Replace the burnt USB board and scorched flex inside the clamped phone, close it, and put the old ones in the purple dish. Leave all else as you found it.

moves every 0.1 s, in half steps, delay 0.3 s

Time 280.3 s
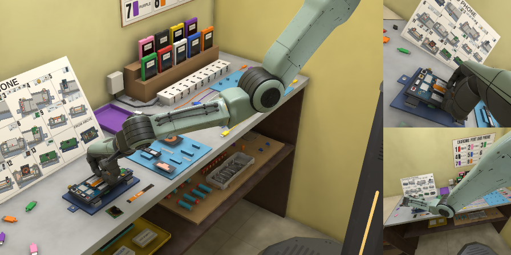C532 R440713522491599507430489571000t521543625i524572630m508553589r487548580e547647533

Rt502493507
Rt503492507i500501501
R502522502t503491507
R500518504t503490508
R500512504t503490508
R500508504t503490507
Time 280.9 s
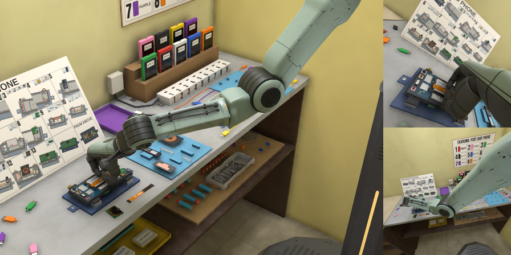C532 R440713522491599507430489571000t521544626i524572630m508553589r487548580e547647533

R500504502t503491506i500499500
R500500502
R502494498
R504488498t501495502
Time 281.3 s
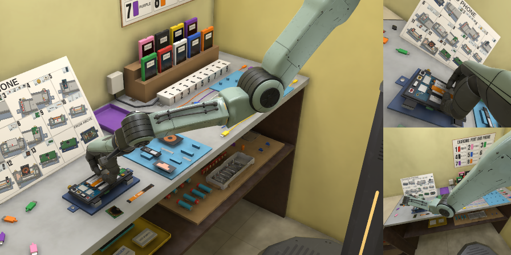C532 R439712523492599507430490571004t523540631i524573631m508553589r487548580e547647533

R502490498t500498500
Rt499504497
Rt498506496
Rt498506496
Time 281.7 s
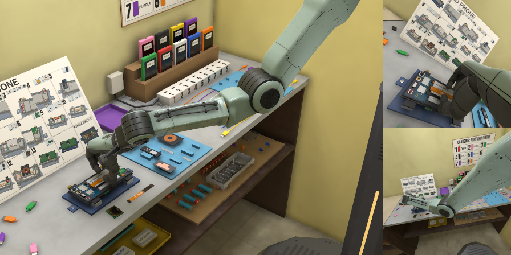C532 R440710522492599507430489571010t525534634i524572631m508553589r487548580e547648533

R502498502t499501498i500502500
R512490508t499496499i499506500
R528484516498500498500t500491500i499509499
R548488527498498498500t500492501i499508500
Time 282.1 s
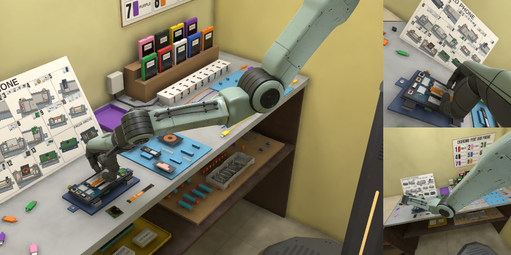C532 R440710523492599507430489571004t523540629i524572631m508553589r487548580e548648533

R569494539498498498500t500495500i499505500
R583498547t500498499
R587500551500498496500
R589502551498498496500
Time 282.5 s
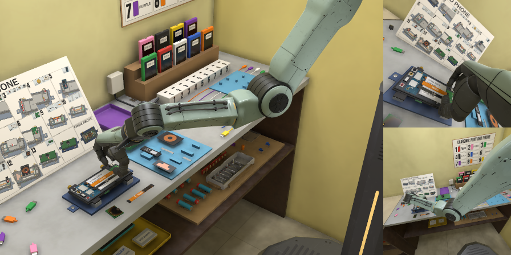C532 R448707527493600506429491570017t522531630i523581631m508553590r487548580e554653537

R591502551
R591502551500500496500
R589502551
R589504551498498496500
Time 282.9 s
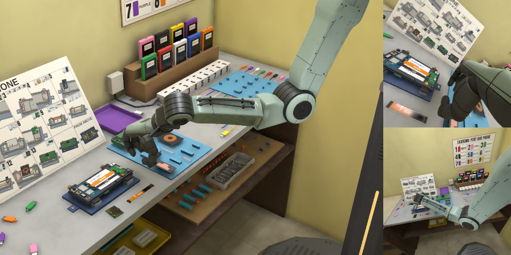C532 R470707539494600504428493569018t522530628i523582631m508553590r487548580e578665548

R589508549498498496500
R581518545498500496500
R564528537500500496500
R538536521500500496500
